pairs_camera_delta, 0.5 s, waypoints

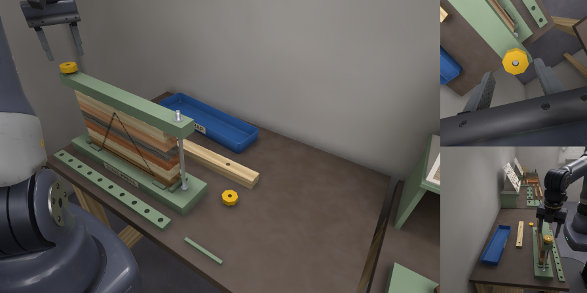R -396 -240 711, -1 78 63, -84 34 -43, 60. Base. Camera 1363, 2 -78 -62

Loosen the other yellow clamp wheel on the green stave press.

position x=-2 y=+29 z=+17 | base forward=+0 left=+0 turn_left=+0.0
